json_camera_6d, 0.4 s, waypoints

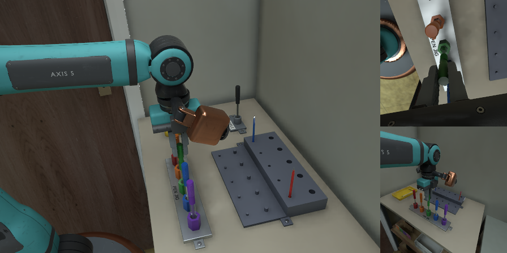R -24 55 724, 8 83 55, 98 -17 13, 14. Camera 597, -8 -83 -56
{"arm": {"position": [-0.024, 0.055, 0.724], "rotation": [-0.202, -0.531, 0.823, 0.976, -0.174, 0.128], "gripper": 0.014}}

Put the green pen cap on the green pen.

{"arm": {"position": [-0.023, 0.067, 0.732], "rotation": [-0.202, -0.531, 0.823, 0.976, -0.175, 0.127], "gripper": 0.009}}
